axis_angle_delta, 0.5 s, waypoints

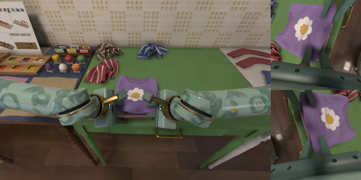R 471 -55 865, 51 38 -78, 86 -11 50, 24. L 476 55 867, 51 -40 -77, -85 -11 -51, 24. Base. Head 0 46. Camera 200 0 1254, 69 0 -72, 0 -100 0

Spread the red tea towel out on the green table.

right position: -1.6 -0.7 0.7; rotation: 0.00 0.97 0.23 6.5; gripper: 2.8
left position: -1.6 0.8 0.6; rotation: 0.08 0.98 -0.21 6.4; gripper: 2.8
base: 0.0 0.0 0.0
